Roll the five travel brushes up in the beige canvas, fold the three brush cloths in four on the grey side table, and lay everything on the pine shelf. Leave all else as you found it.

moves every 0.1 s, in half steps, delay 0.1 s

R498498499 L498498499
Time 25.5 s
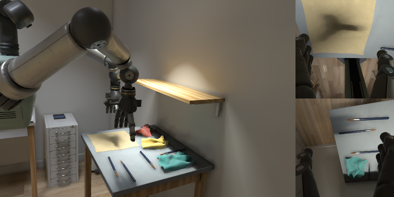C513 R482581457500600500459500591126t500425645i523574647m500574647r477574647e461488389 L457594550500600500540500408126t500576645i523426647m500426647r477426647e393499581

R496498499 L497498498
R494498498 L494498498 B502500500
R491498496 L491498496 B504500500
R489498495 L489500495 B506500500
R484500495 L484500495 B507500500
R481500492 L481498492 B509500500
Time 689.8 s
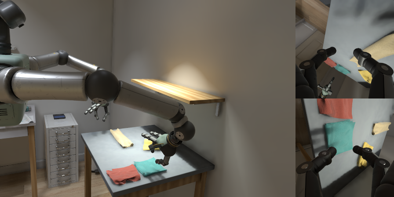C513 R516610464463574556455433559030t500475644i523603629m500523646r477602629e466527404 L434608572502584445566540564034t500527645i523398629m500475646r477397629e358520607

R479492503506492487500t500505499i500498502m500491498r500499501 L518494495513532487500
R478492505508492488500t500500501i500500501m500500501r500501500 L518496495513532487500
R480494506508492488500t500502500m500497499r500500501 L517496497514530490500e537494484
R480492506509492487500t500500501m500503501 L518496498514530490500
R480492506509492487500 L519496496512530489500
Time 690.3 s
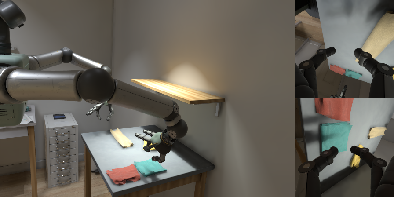C513 R511608465467575558444435552023t500478645i523602629m500519646r477603629e463525394 L438608571498589455584526548036t500528645i523398629m500474647r477397629e367516603

R481494504508492488500i500501499m500502501r500501499 L519496496512528489500
R480494506508490488500r500501499 L519496496512528489500
R480492506508492488500 L519498496512528489500
R480492506508492488500i500502498 L521498497512528489500e527500484
R480492506508492488500e492492483 L521496497512528489500e527502484
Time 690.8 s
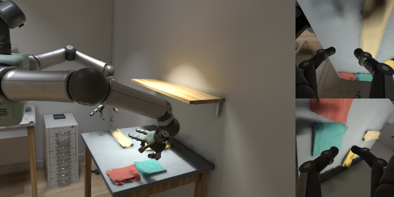C513 R506607467472574562432439541024t500478645i523601631m500520647r477603629e461524385 L445608571496594467597511523036t500528645i523398629m500474647r477397629e374512598

R481492504506492487500e492492483 L519498496511526490500
R478492505506492487500 L522498495512526489500
R478494505508492488500 L521498497512526489500
R480494506508492488500 L521498497511524490500
R480492506508492488500e493512486 L523498498511524490500
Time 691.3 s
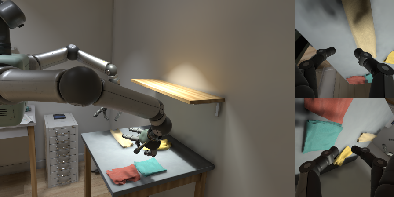C513 R501605469476573564423445532024t500478645i523601631m500520647r477603629e457523379 L451607570499598478600501498036t500528645i523398629m500474647r477397629e380510594

R480492506508492488500e493514486 L524498496512524489500
R480494506508492488500 L522498495512524489500e518510490
R480492506508492488500 L521498497509524489500e517512492
R480492506508492488500 L520502499509524489500
R480492506508492488500 L521502497512526489500
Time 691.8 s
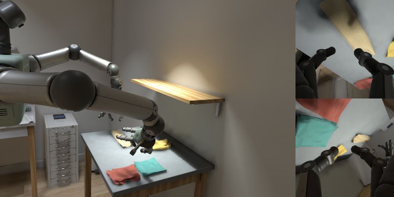C513 R496604470479570568415453522024t500478645i523601631m500520647r477603629e455525373 L458607569505599488596492475036t500528645i523398629m500474647r477397629e384510591

R480494506508492488500 L522502495512526489500
R480492506508492488500 L522502495512528489500
R480492506508492488500 L521504497512528489500
R480494506508492488500 L521504497513528487500e513506492
R480494506508492488500 L523504498513528487500e512516496
